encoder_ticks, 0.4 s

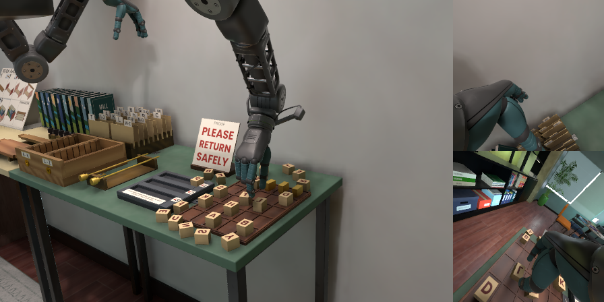R joints 40 66 -85 82 -99 84 11, 287 -499 861, 0 -1 -100, -99 -13 0, 23, tips 15 20 124, 15 74 125, 6 43 74, -10 40 66. L joints 25 13 -28 132 6 -114 33, 458 116 1211, 0 0 -100, -100 0 0, 96, tips 15 12 123, 21 -106 124, 4 -106 125, -13 -107 122. Torso joints 548. Camera -414 -1000 1235, 73 61 -31, 63 -78 -6
2503,2801,1080,2981,920,2999,2173,23,15,20,124,15,74,125,6,43,74,-10,40,66,2330,2200,1730,3544,2120,748,2422,96,15,12,123,21,-106,124,4,-106,125,-13,-107,122,548

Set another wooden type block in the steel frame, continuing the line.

2500,2802,1080,2965,924,2994,2147,23,15,20,124,15,74,125,6,43,73,-10,40,65,2330,2200,1730,3544,2120,748,2422,96,15,12,123,21,-106,124,4,-106,125,-13,-107,122,548
